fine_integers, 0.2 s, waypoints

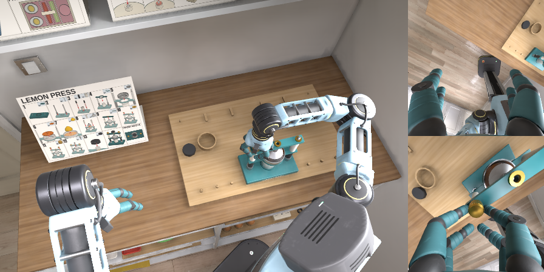R 367 -219 1090, 0 -1 -100, -91 -41 0, 21, tips 18 -18 131, 19 19 131, -19 10 128, -19 -11 128. L 412 261 1386, 0 0 -100, 0 -100 0, 112, tips 19 66 131, 19 -66 131, -19 -66 131, -19 66 131. Base. Camera 173 210 2047, 33 -32 -89, -69 -72 0
36656,-21906,108994,26335,-17022,32,2090,1846,-1814,13115,1857,1896,13125,-1857,995,12814,-1857,-1121,12837,41208,26107,138592,-31414,-10,10,11170,1857,6608,13105,1857,-6611,13103,-1857,-6610,13103,-1857,6611,13103,0,0,0

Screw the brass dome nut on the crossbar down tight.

37907,-21761,109035,18857,-25146,4,600,1845,-764,12769,1857,341,12575,-1857,490,12619,-1857,-616,12642,41191,26114,138592,-31420,-11,14,11170,1857,6608,13105,1857,-6611,13103,-1857,-6610,13103,-1857,6611,13103,0,1,0
